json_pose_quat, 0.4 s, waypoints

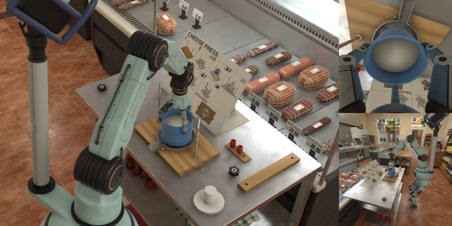R 494 101 126, 2 1 -100, 50 87 2, 116, tips 0 -67 148, 59 32 147, -56 31 148. Base. Camera -681 -740 1388, 61 46 -65, 63 -78 4
{"arm": {"position": [0.494, 0.101, 0.126], "rotation": [0.010, 0.260, 0.966, 0.008], "gripper": 0.116, "thumb": [0.000, -0.067, 0.148], "index": [0.059, 0.032, 0.147], "middle": [-0.056, 0.031, 0.148]}, "base": [0.000, 0.000, 0.000]}

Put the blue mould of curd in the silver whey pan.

{"arm": {"position": [0.493, 0.102, 0.113], "rotation": [0.015, 0.260, 0.966, 0.012], "gripper": 0.101, "thumb": [0.002, -0.043, 0.148], "index": [0.017, 0.009, 0.142], "middle": [-0.022, 0.015, 0.145]}}
